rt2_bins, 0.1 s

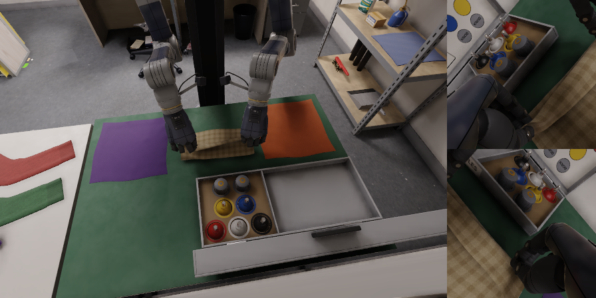R 509 -118 56, -7 -1 -100, 96 27 -7, 0, tips 19 52 120, 23 56 127, 8 51 126, -12 47 122, -28 49 109. L 517 65 54, -6 0 -100, -95 32 6, 0, tips 16 -32 123, 20 -46 124, 3 -46 125, -12 -47 122, -27 -49 110. Base. Camera 904 -60 638, -53 7 -84, 14 99 -1

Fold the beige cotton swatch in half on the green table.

0 124 128 128 128 136 128 255 128 128 128 128 128 128 128 128 128 128 128 128 128 128 128 124 128 128 128 136 128 254 128 128 128 128 128 128 128 128 128 128 128 128 128 128 128 128 128 128
